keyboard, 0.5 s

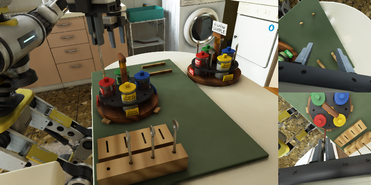R -124 137 497, -4 100 1, 94 4 -35, 6. L -116 246 826, 0 100 0, 53 0 85, 59. Base. Camera 400, -4 53 84, 100 8 0

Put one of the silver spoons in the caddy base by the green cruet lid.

R> a8 f33 w76 e10 x6
